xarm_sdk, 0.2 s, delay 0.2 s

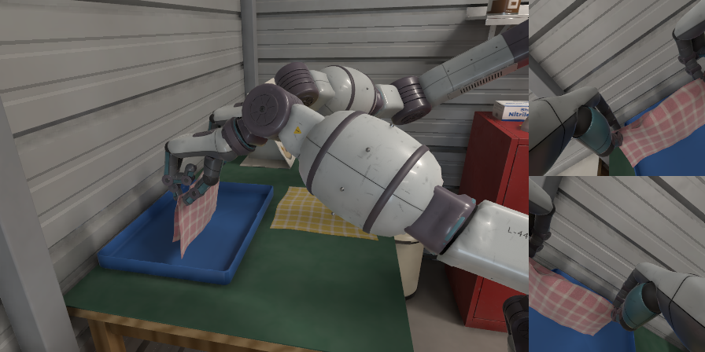R 908 71 999, 35 -1 -94, 94 0 35, 0, tips 21 50 152, 25 69 154, 9 56 79. L 899 290 997, 35 0 -94, -94 -1 -35, 0, tips 22 -49 151, 25 -71 153, 9 -56 79. Base. Camera 594 848 1290, 23 -89 -38, -97 -24 -3
right.set_servo_cartesian([907.6, 70.8, 999.4, 159.5, 0.4, 90.1])
right.set_gripper_position(0)
right.move_thumb(20.9, 49.6, 151.6)
right.move_index(25.1, 69.0, 153.5)
right.move_middle(8.9, 55.9, 78.6)
left.set_servo_cartesian([899.4, 289.7, 997.4, -159.6, 0.0, -89.5])
left.set_gripper_position(0)
left.move_thumb(21.8, -49.3, 150.5)
left.move_index(24.5, -70.8, 152.8)
left.move_middle(9.0, -56.0, 78.6)
base.move(0.0, 0.0, 0.0)

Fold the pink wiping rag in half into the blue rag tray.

right.set_servo_cartesian([989.4, 43.3, 998.1, 152.4, 0.1, 90.0])
right.move_thumb(22.2, 54.7, 150.1)
right.move_index(25.8, 63.9, 152.0)
right.move_middle(8.9, 55.7, 78.8)
left.set_servo_cartesian([983.8, 261.4, 995.7, -152.6, 0.3, -89.6])
left.move_thumb(21.8, -51.4, 149.9)
left.move_index(24.8, -68.7, 152.2)
left.move_middle(8.9, -55.8, 78.8)
base.move(0.1, 0.1, 0.0)
